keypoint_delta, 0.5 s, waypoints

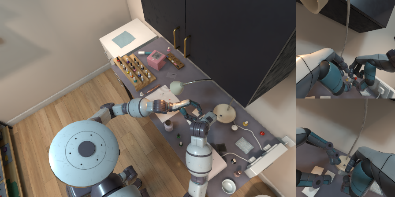R 199 1172 493, -2 98 21, 81 -10 57, 1, tips 24 42 134, 27 72 135, 9 55 84. L 143 1137 526, 71 47 -53, -70 37 -61, 28, tips 21 -33 154, 33 -82 155, 9 -82 154. Base. Camera 1339, -13 85 51, 99 16 0

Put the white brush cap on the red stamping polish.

R499500500504499503497500497t500502500i500498499m500500500 L510517482521490511509490510t500498500i500501500m500501501
